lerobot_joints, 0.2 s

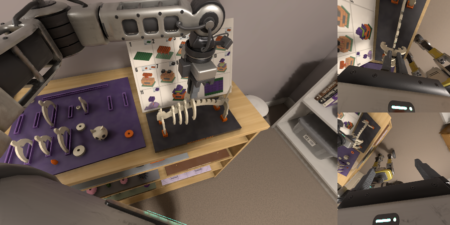R joints 167 40 -126 86 -37 115 -140, 316 -251 553, 0 0 -100, 0 -100 0, 110. L joints 85 22 -85 94 -94 93 16, 441 45 180, 0 0 -100, -83 -55 0, 13. Torso joints 481. Base. Head 17 53. Camera 111 21 505, 58 17 -80, 29 -96 0
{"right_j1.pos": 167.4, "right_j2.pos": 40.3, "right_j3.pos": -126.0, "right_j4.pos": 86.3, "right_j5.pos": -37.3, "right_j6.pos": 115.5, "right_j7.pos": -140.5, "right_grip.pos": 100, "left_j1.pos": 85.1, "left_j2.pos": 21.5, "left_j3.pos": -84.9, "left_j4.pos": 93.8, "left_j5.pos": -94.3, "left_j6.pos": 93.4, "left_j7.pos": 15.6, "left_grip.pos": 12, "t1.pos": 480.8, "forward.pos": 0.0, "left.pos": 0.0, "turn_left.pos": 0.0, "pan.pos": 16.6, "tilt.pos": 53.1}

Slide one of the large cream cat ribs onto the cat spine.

{"right_j1.pos": 167.4, "right_j2.pos": 40.3, "right_j3.pos": -126.0, "right_j4.pos": 86.3, "right_j5.pos": -37.3, "right_j6.pos": 115.5, "right_j7.pos": -140.5, "right_grip.pos": 100, "left_j1.pos": 84.4, "left_j2.pos": 21.7, "left_j3.pos": -85.3, "left_j4.pos": 94.1, "left_j5.pos": -94.9, "left_j6.pos": 92.9, "left_j7.pos": 15.7, "left_grip.pos": 0, "t1.pos": 480.7, "forward.pos": 0.0, "left.pos": 0.0, "turn_left.pos": 0.0, "pan.pos": 16.6, "tilt.pos": 53.0}
